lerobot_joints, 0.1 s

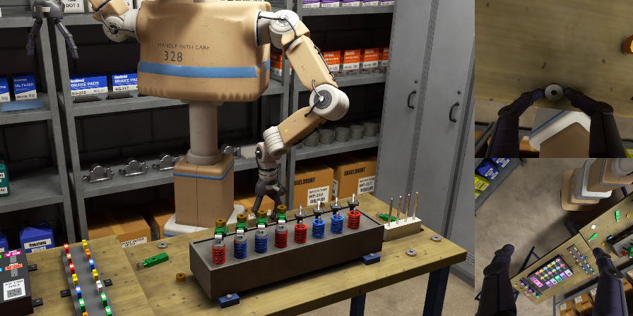R joints -12 146 31 111 -71 53 53, 311 -356 1362, 0 0 -100, 0 100 0, 126, tips 0 -74 146, 0 74 147. L joints 45 38 -119 105 -35 -46 -78, 139 261 817, 0 0 -100, 78 -63 0, 32, tips 0 24 146, 0 -24 147. Torso joints 703. Base. Camera 1574 528 1582, -91 -23 -35, -25 97 0
{"right_j1.pos": -11.9, "right_j2.pos": 146.3, "right_j3.pos": 31.1, "right_j4.pos": 110.8, "right_j5.pos": -71.2, "right_j6.pos": 52.9, "right_j7.pos": 52.8, "right_grip.pos": 100, "right_thumb_x.pos": 0.0, "right_thumb_y.pos": -74.4, "right_thumb_z.pos": 146.1, "right_index_x.pos": 0.0, "right_index_y.pos": 73.6, "right_index_z.pos": 146.7, "left_j1.pos": 44.8, "left_j2.pos": 38.5, "left_j3.pos": -119.2, "left_j4.pos": 104.5, "left_j5.pos": -35.2, "left_j6.pos": -46.2, "left_j7.pos": -77.5, "left_grip.pos": 25, "left_thumb_x.pos": 0.0, "left_thumb_y.pos": 24.1, "left_thumb_z.pos": 146.0, "left_index_x.pos": 0.0, "left_index_y.pos": -24.0, "left_index_z.pos": 146.6, "t1.pos": 703.3, "forward.pos": 0.0, "left.pos": 0.0, "turn_left.pos": 0.0}

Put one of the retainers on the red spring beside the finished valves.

{"right_j1.pos": -11.9, "right_j2.pos": 146.3, "right_j3.pos": 31.1, "right_j4.pos": 110.8, "right_j5.pos": -71.2, "right_j6.pos": 52.9, "right_j7.pos": 52.8, "right_grip.pos": 100, "right_thumb_x.pos": 0.0, "right_thumb_y.pos": -74.4, "right_thumb_z.pos": 146.1, "right_index_x.pos": 0.0, "right_index_y.pos": 73.6, "right_index_z.pos": 146.8, "left_j1.pos": 44.8, "left_j2.pos": 38.6, "left_j3.pos": -119.2, "left_j4.pos": 104.5, "left_j5.pos": -35.1, "left_j6.pos": -46.2, "left_j7.pos": -77.6, "left_grip.pos": 19, "left_thumb_x.pos": 0.0, "left_thumb_y.pos": 21.6, "left_thumb_z.pos": 146.0, "left_index_x.pos": 0.0, "left_index_y.pos": -20.3, "left_index_z.pos": 146.6, "t1.pos": 703.2, "forward.pos": 0.0, "left.pos": -0.1, "turn_left.pos": 0.0}
